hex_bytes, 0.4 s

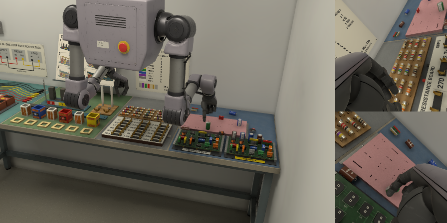R 221 746 1530, -1 96 -27, 20 27 94, 33, tips 15 14 124, 24 81 126, 5 43 74, -11 40 66, -27 38 59. L -237 687 1691, 0 100 0, -83 0 -56, 13, tips 15 -33 124, 22 -61 125, 5 -61 125, -11 -40 66, -27 -37 59. Base. Camera 844, 1 42 91, 100 -3 0

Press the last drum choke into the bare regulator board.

6B784E8FF97C785B4DCB68008228017FC7A9801800800800800800800800800800800800800800800800DD8800800800800800800800800800800800800800800800800800800
